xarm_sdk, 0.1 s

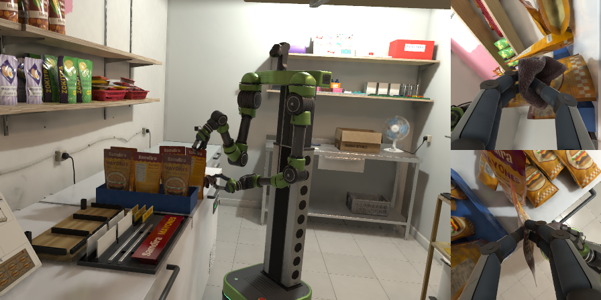R 470 -176 1111, 10 -41 -91, -97 -25 0, 0, tips 0 -5 146, 12 6 148, -12 8 150. L 343 -182 940, 80 -51 32, 51 30 -81, 0, tips 0 11 145, 12 -7 147, -12 -5 147. Base. Camera 1457 1576 1477, -55 -82 -17, -83 55 6
right.set_servo_cartesian([469.8, -176.0, 1111.3, 179.8, -25.0, -75.4])
right.set_gripper_position(0)
right.move_thumb(0.0, -4.8, 145.7)
right.move_index(11.5, 6.2, 148.1)
right.move_middle(-11.5, 8.4, 149.8)
left.set_servo_cartesian([343.5, -181.6, 940.4, -68.4, 29.7, -111.2])
left.set_gripper_position(2)
left.move_thumb(0.0, 11.1, 144.8)
left.move_index(11.5, -7.2, 147.4)
left.move_middle(-11.5, -5.4, 147.0)
base.move(0.0, 0.0, 0.0)

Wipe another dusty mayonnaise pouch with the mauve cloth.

right.set_servo_cartesian([469.5, -175.5, 1114.6, 179.8, -25.0, -79.9])
right.move_thumb(0.0, 12.9, 135.9)
right.move_index(11.5, -10.6, 140.2)
right.move_middle(-11.5, -12.0, 139.6)
left.set_servo_cartesian([343.3, -181.7, 940.7, -68.4, 29.9, -111.2])
left.set_gripper_position(0)
left.move_thumb(0.0, -10.3, 133.8)
left.move_index(11.5, 13.2, 136.9)
left.move_middle(-11.5, 12.9, 138.1)
base.move(0.1, 0.0, 0.0)
